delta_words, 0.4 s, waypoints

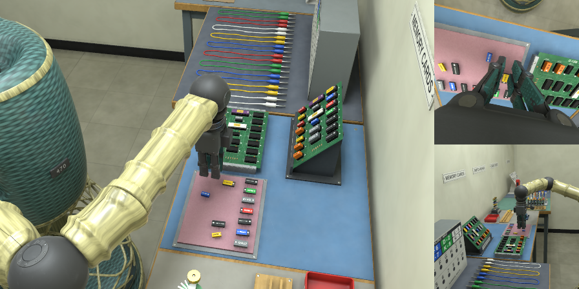R -14 840 789, 0 100 0, 27 0 96, 16. Camera 911, 0 69 72, 100 0 0

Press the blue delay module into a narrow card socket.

R left 14 down 20 near 40 cw 2
